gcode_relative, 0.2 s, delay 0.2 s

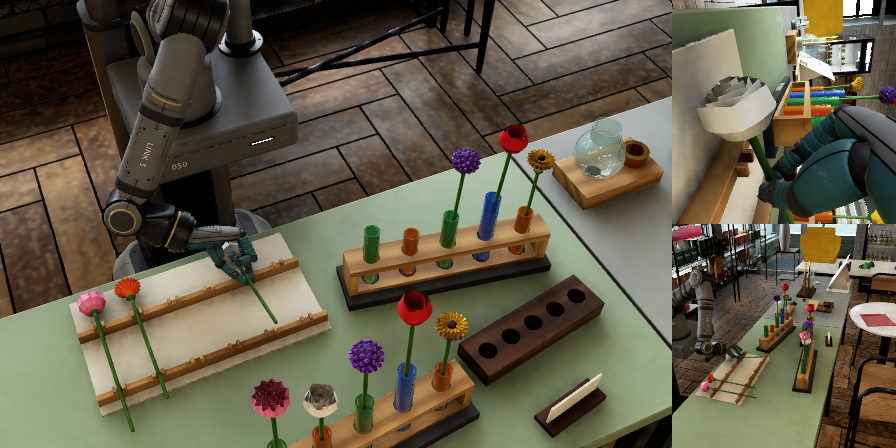R 443 -14 47, 62 24 -74, -5 96 26, 0, tips 13 31 105, 14 44 106, 6 37 57. Base. Camera 1240 -207 1102, -60 26 -75, 40 92 0

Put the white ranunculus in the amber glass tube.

G91 G1 X7.4 Y11.5 Z10.9 A5.5 B0.9 C-5.3 S0.0
